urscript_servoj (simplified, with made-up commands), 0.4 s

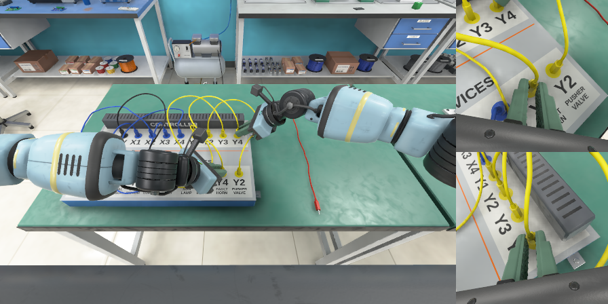R joints 99 29 -94 78 -77 38 -31, 607 -42 919, 26 64 -72, 94 -35 2, 11. L joints 100 37 -103 123 -145 49 57, 451 23 920, 47 -52 -72, -76 -66 -2, 11. Torso joints 458. Base. Head 0 51. Camera 152 0 1369, 63 0 -77, 0 -100 0
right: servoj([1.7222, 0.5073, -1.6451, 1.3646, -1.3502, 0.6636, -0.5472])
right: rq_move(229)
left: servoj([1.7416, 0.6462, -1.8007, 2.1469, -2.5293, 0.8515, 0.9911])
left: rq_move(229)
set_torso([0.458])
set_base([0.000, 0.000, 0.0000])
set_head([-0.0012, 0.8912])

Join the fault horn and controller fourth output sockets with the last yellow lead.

right: servoj([1.7119, 0.4779, -1.6645, 1.3209, -1.3495, 0.6983, -0.5544])
right: rq_move(254)
left: servoj([1.7401, 0.6245, -1.8239, 2.1063, -2.4784, 0.8513, 0.9637])
left: rq_move(255)
set_torso([0.454])
set_base([0.000, 0.000, -0.0001])
